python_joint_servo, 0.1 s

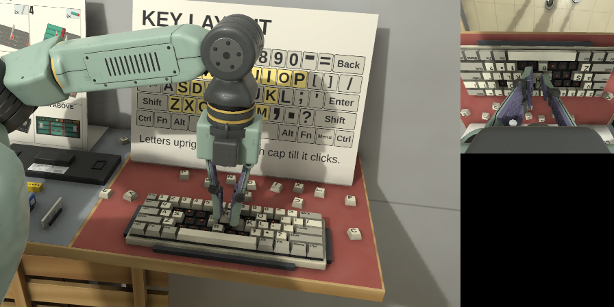R joints -4 116 68 103 59 103 -95, 471 -351 53, 0 0 -100, 20 98 0, 14. Torso joints 618. Camera -89 -306 474, 86 -7 -50, -6 -100 4
arm.servo_j([-0.072, 2.032, 1.195, 1.789, 1.024, 1.794, -1.666])
arm.gripper.move(0.014)
torso.move(0.618)

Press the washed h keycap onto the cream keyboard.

arm.servo_j([-0.072, 2.031, 1.196, 1.792, 1.025, 1.792, -1.668])
arm.gripper.move(0.000)
